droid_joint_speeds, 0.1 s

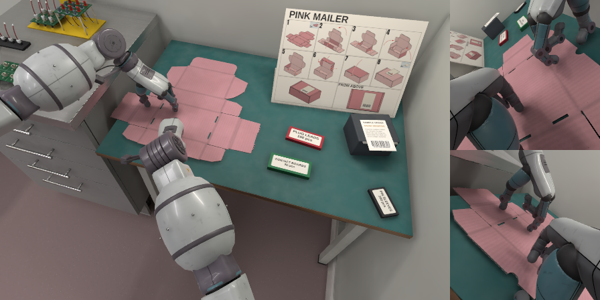R joints 20 29 -31 111 5 -59 33, 622 -126 10, 20 3 -98, 97 15 21, 33, tips 23 22 137, 23 96 140, 8 54 93. L joints 58 10 -42 59 68 -72 -71, 775 -35 22, 11 -1 -99, 5 100 0, 54, tips 21 -7 153, 20 -107 154, 9 -54 91. Torso joints 549. Base. Camera 131 -373 740, 57 10 -82, 17 -98 0

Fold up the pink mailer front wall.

[0.12, 0.04, -0.02, -0.13, 0.17, 0.10, -0.10, 0.71, 0.000, -0.012, 0.011, 0.000, 0.000, 0.000, 0.000, 0.000, 0.000, 0.01, -0.01, 0.00, -0.01, 0.00, 0.00, 0.00, 0.57, 0.000, 0.000, 0.000, 0.000, 0.000, 0.000, 0.000, 0.000, 0.000, -0.002, 0.000, 0.000, 0.00]
